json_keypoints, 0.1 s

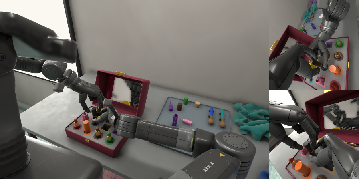R 441 85 75, -12 84 -53, 99 14 0, 6, tips 16 32 124, 17 60 125, 6 45 63, -10 43 56, -22 41 51. L 439 90 125, 0 0 -100, -55 84 0, 26, tips 15 -26 124, 23 -67 126, 6 -67 125, -10 -40 66, -21 -39 60. Base. Camera -7 -254 559, 80 29 -53, 34 -94 0
{"right": {"points": [455.1, -15.8, 138.2, 428.3, 83.3, 74.8, 453.6, 86.9, 74.8], "thumb": [15.5, 32.0, 124.1], "index": [16.8, 59.9, 125.3], "middle": [6.5, 45.2, 62.9], "ring": [-9.8, 43.2, 55.7], "little": [-22.0, 41.4, 50.8]}, "left": {"points": [439.4, 90.4, 245.0, 426.2, 109.7, 125.0, 451.7, 71.0, 124.9], "thumb": [15.0, -25.9, 124.5], "index": [23.4, -66.9, 125.7], "middle": [6.4, -67.4, 125.0], "ring": [-9.9, -39.8, 66.1], "little": [-21.2, -39.0, 59.5]}, "base": [0.0, 0.0, 0.000]}

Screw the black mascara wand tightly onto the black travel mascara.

{"right": {"points": [455.1, -16.1, 138.2, 431.1, 83.5, 74.9, 450.9, 86.3, 74.9], "thumb": [19.0, 58.0, 113.6], "index": [20.8, 34.4, 113.8], "middle": [6.4, 45.0, 63.4], "ring": [-9.9, 42.6, 55.9], "little": [-21.6, 41.3, 50.9]}, "left": {"points": [439.3, 90.4, 243.9, 428.8, 105.9, 123.9, 449.1, 74.9, 123.9], "thumb": [15.0, -30.9, 124.5], "index": [23.4, -61.0, 125.7], "middle": [6.4, -63.4, 125.0], "ring": [-9.9, -39.8, 66.0], "little": [-21.0, -39.0, 59.6]}, "base": [0.0, -0.1, 0.000]}
